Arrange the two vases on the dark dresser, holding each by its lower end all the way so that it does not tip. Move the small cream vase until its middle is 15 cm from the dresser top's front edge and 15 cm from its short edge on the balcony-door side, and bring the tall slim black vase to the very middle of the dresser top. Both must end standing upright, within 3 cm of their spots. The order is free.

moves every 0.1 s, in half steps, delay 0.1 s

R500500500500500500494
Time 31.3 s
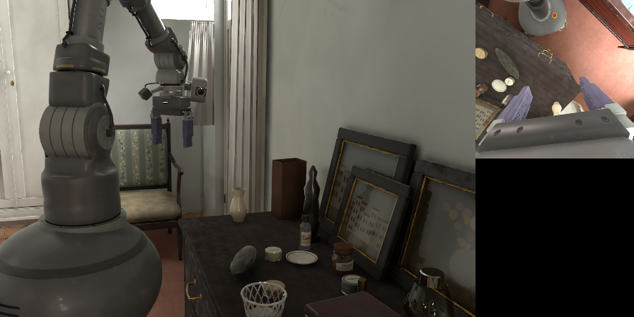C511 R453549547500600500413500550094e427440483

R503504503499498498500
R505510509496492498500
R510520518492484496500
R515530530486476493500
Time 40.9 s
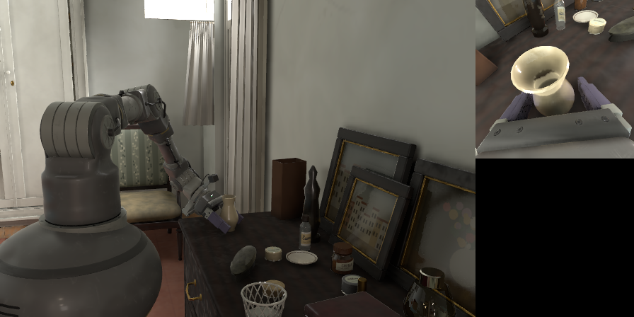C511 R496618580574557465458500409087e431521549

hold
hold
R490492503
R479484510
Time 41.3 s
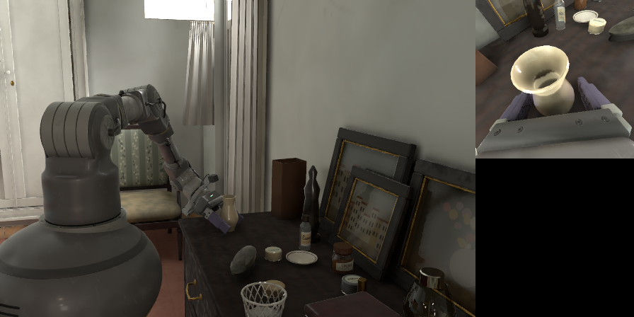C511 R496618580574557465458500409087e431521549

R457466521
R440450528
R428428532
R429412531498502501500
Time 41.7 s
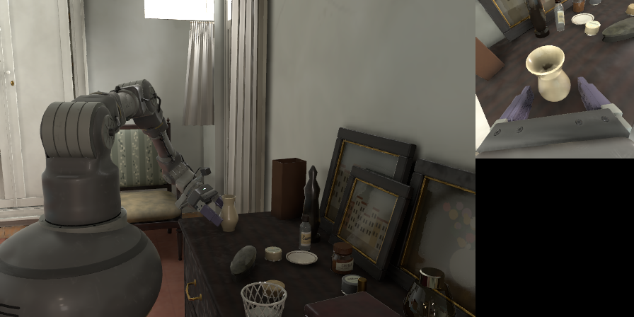C511 R488612584574557466458500409087e428517550

R453392522500504503500
R484382509500508503500
R528386492501508502500
R564402480500510500500
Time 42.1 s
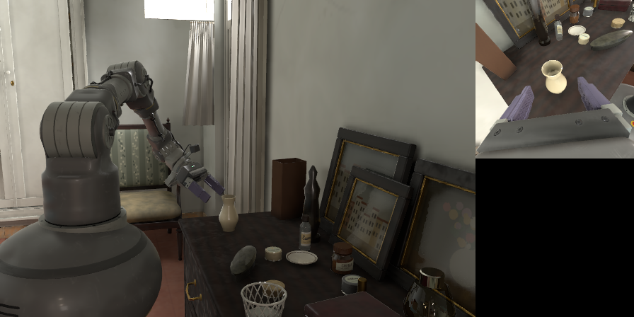C511 R481593587573558464456500410087e424505547

R595434469500510500500
R614462464500510500500
R622486462500508500500
R626496464500506500485
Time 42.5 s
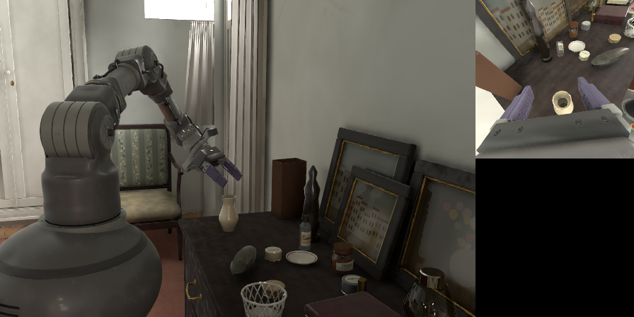C511 R497582582570559460451500413087e431496544

R625506462501506502500
R624518463501506502500
R619536464501508502500
R612552471501508502500
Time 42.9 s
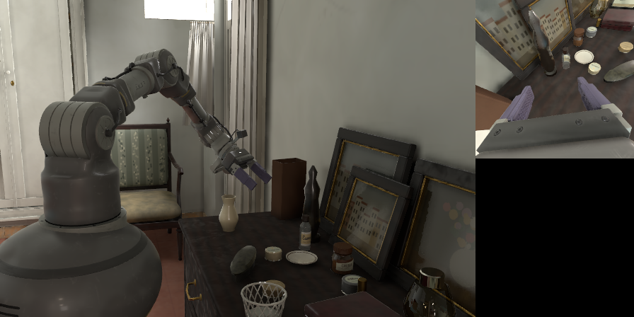C511 R520584576568559457447500415081e444498542

R597568475501506502500
R580576480500504500500
R556568486502504499500
R536550493
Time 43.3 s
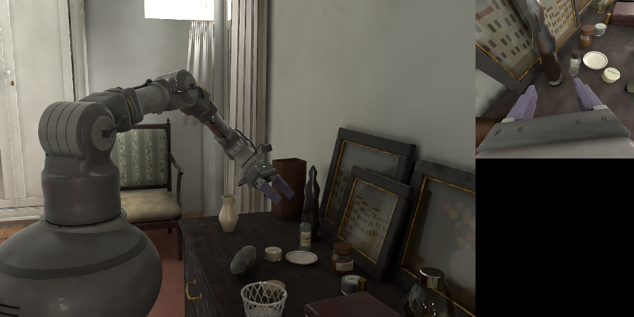C511 R537596571565560454443499418072e456511541

R517528499
hold
hold
hold
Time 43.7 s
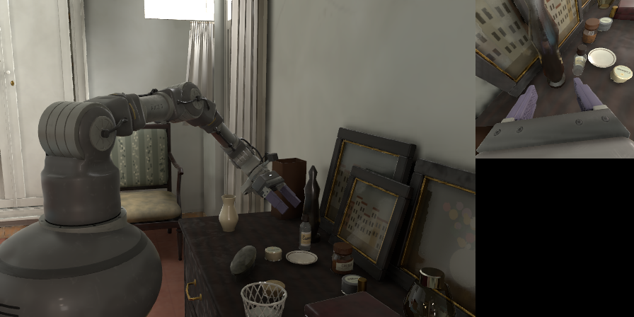C511 R540601571565560454442500418072e460519541

hold
R508506494
R517514486
R536530472
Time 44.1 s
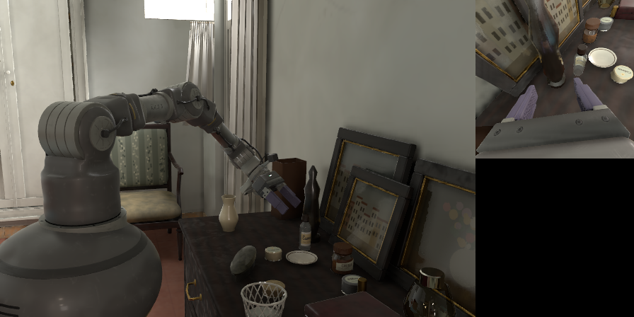C511 R541601570566560454443500418072e460519541

R550540463
R559548458
R559550458
R550542466
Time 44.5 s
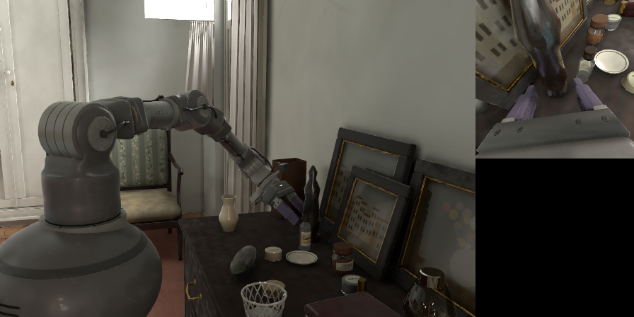C511 R549608564565560454442500418072e465524539

R538530473
R524520482
R515512490
R508508494
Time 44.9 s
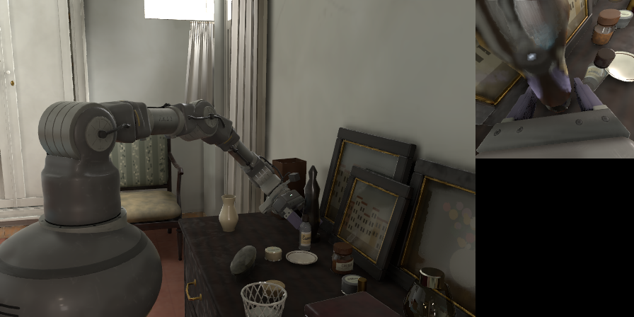C511 R556614560565560454442500418072e470530536

hold
hold
R500498500500500500471
hold
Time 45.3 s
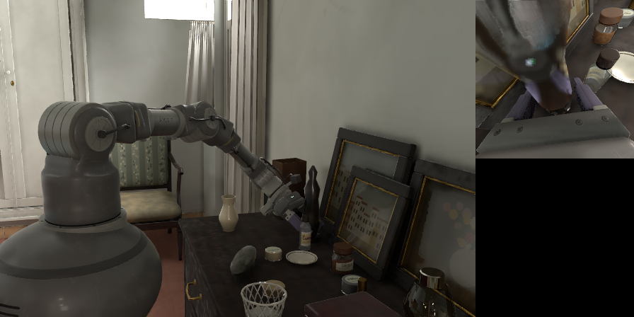C511 R557615559565560454443500418072e470531536

hold
hold
hold
hold
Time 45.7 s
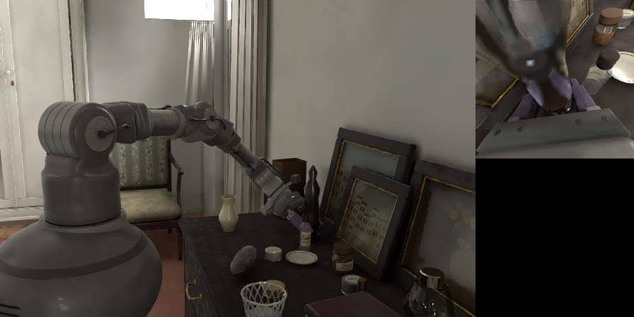C511 R557615559565560454442500418059e470531536

hold
hold
R500490500
R500482500
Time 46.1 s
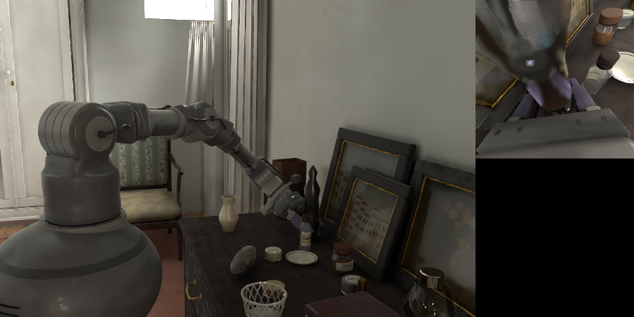C511 R557615559565560454443500418059e470531536

R500466500
R499456498
R497454500
R497462500
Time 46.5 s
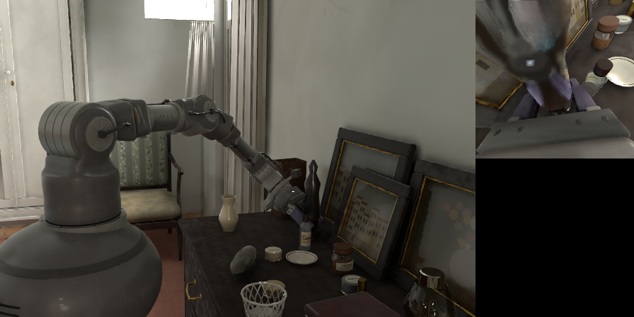C511 R557609559566560454443500418059e470527536

hold
R500490500
R500496500
hold
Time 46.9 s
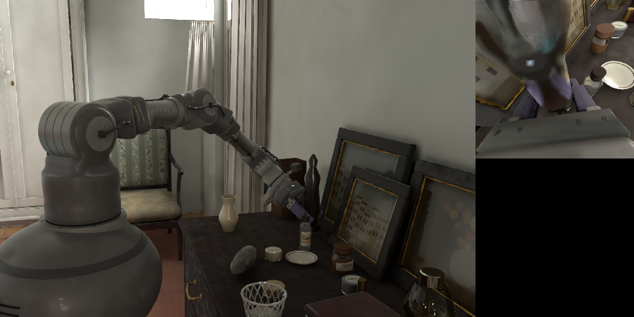C511 R557606559565560454442500418059e469523536

hold
R493484504
R483468511
R467442523500498500500
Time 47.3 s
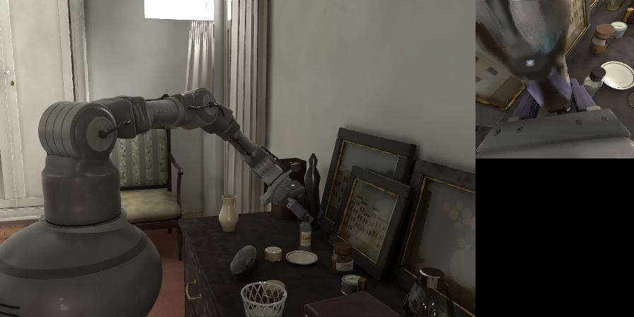C511 R556605560565560454443500418059e469523536

R454422529
R446402520500496500500
R444398495
R456414451500496500500
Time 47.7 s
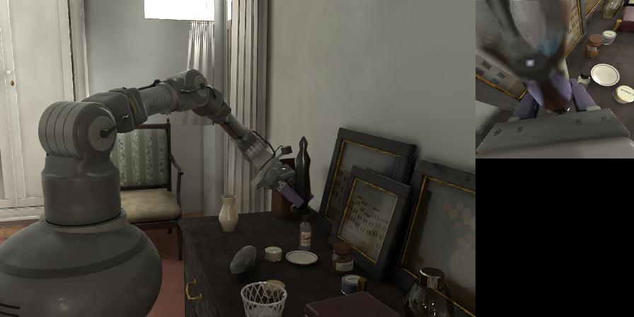C511 R548592564566560456444500417059e464511538

R472440411
R491470382498498501500
R504490371
R509500369498498501500
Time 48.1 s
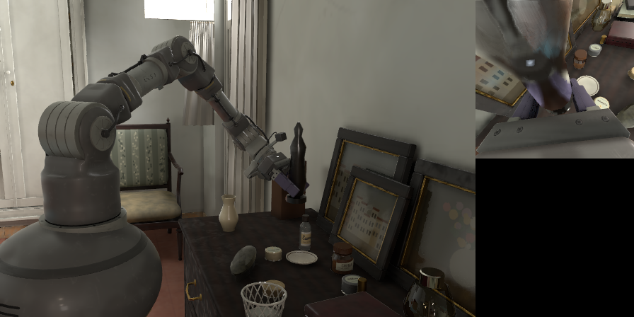C511 R544582549567560457446500416059e457491534

R511504368
R511504368500498500500
R509504369
R508506370499498498500e499488493
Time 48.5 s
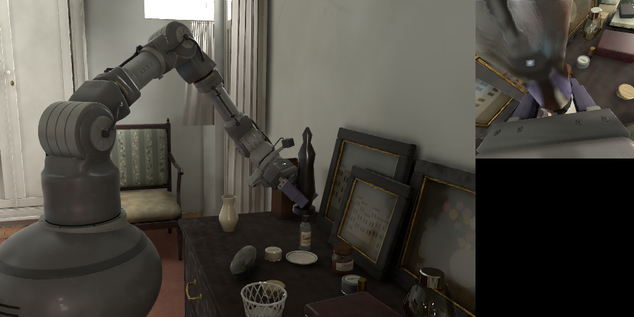C511 R546583526568561459448500415059e456483530

R508510370e498504504
R509524374499498498500
R510540382500498500500
R507562394e508590543
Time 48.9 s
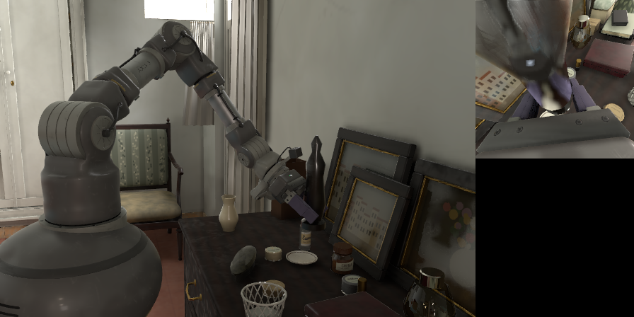C511 R548586503569560459449500414059e456483531

R505580407
R503598429
R504604452500498500500
R502590477
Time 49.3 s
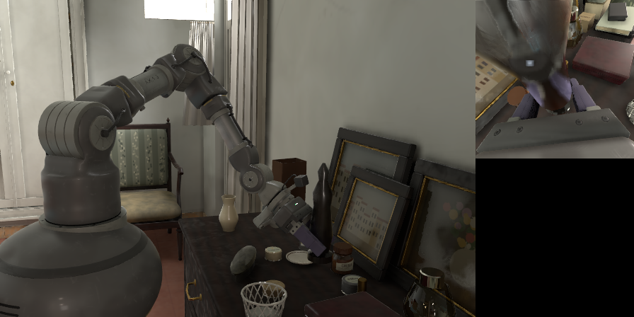C511 R550601487569560459449500414059e462496534

R499568490
R497546497e518540500
R497530500
R498514501
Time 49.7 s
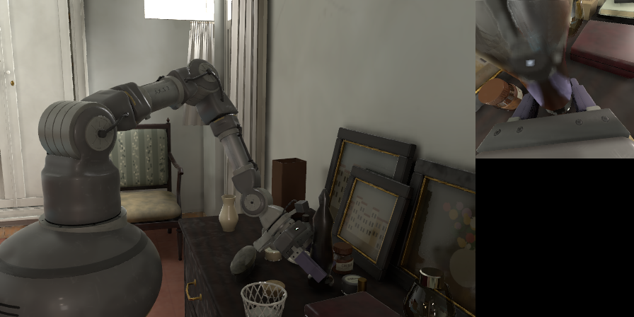C511 R550614485569560460450500414059e471506532

hold
hold
R500500500500500500528
hold
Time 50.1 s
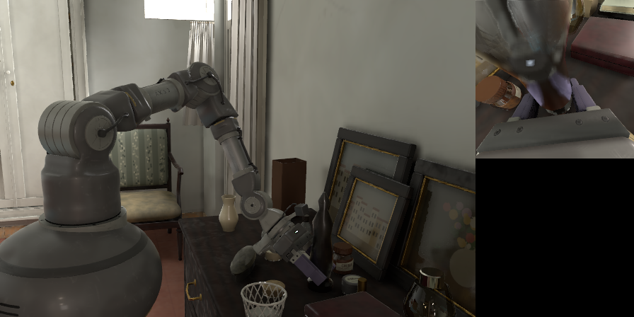C511 R550615485569560460450500413059e471508532

hold
hold
hold
hold
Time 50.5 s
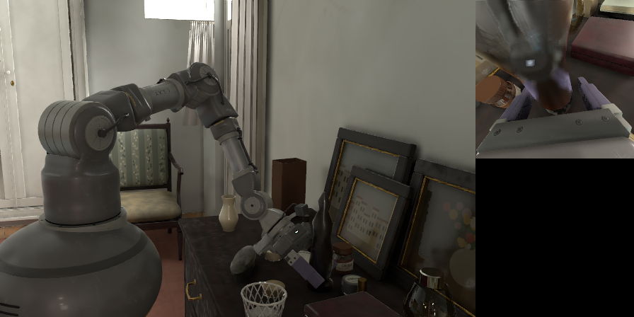C511 R550615485569560460450500413087e471508532

R497498500
R493492504
R482484510
R464470520
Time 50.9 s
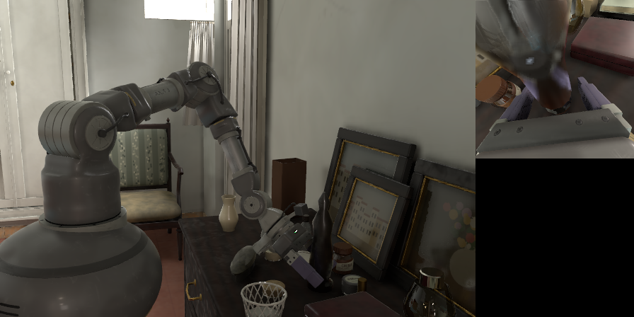C511 R549614485569560460450500413087e471507532

R448456531
R431438540
R424426543e403434525
R426420542e393432520
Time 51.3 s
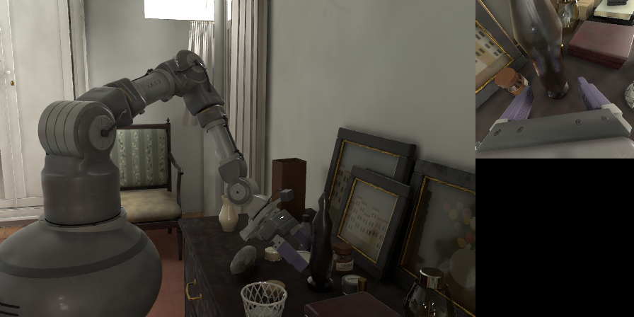C511 R540606491569560460450500413087e463500535

R435422537e400438512
R451438529e422450503
R467458517
R484478509
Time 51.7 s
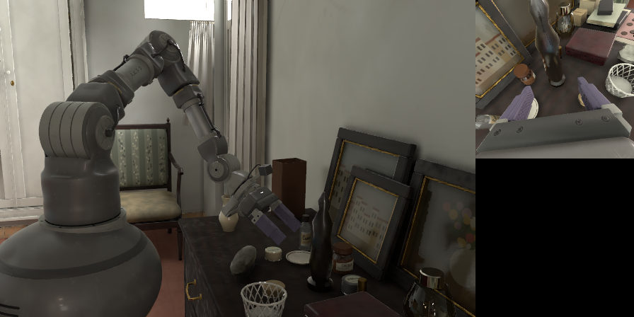C511 R529593497569560460450500413087e446488537

hold
hold
hold
hold
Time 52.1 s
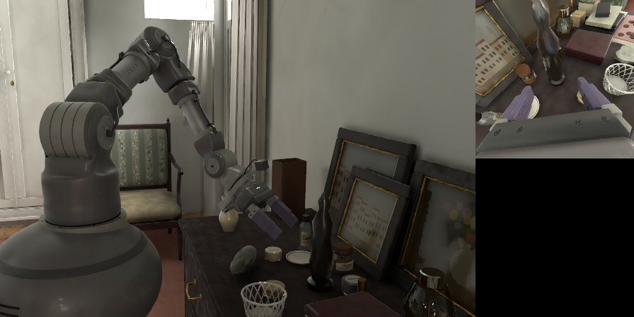C511 R527592498569560460450500413087e442486537

hold
hold
hold
hold
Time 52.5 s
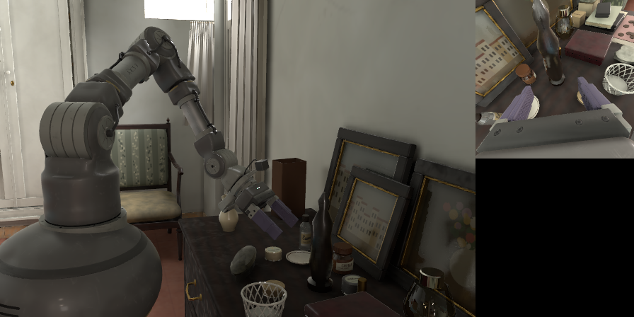C511 R527592498569560460450500413087e442486537

hold
hold
hold
hold
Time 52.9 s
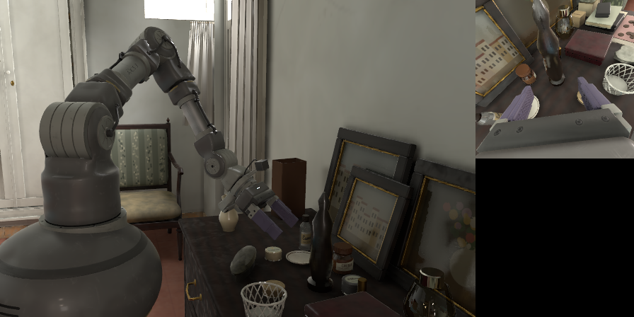C511 R527592498569560460450500413087e442486537

hold
hold
hold
hold
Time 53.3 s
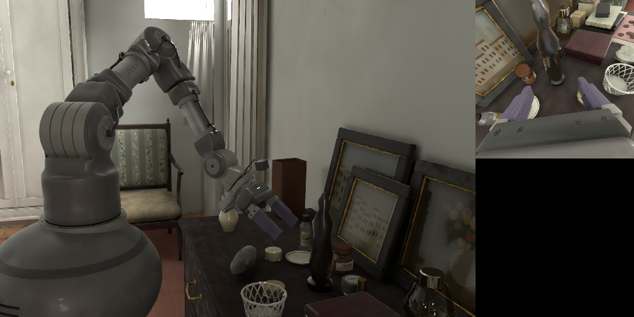C511 R527592498569560460450500413087e442486537

done
